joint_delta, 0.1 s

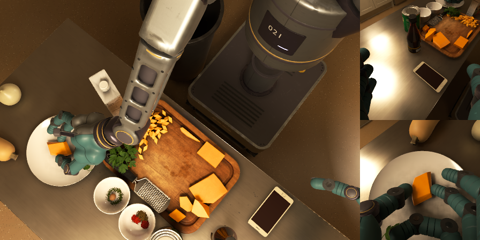R joints -18 70 -26 88 84 -32 56, 899 -308 37, 50 -53 -68, -75 -66 -4, 39, tips 0 -31 233, 37 57 235, 0 36 235, -37 -35 156. L joints 45 30 -5 111 59 55 -58, 611 419 214, 53 -64 -55, -77 -64 1, 202, tips 0 120 232, 37 -117 234, 0 -117 234, -37 -117 234. Torso joints 244. Camera 802 92 1109, -19 -15 -97, -63 77 1

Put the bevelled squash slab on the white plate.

R501499502502495500504485t500506498i500501500m500490498r500500500 L500499500500499501501500 T499
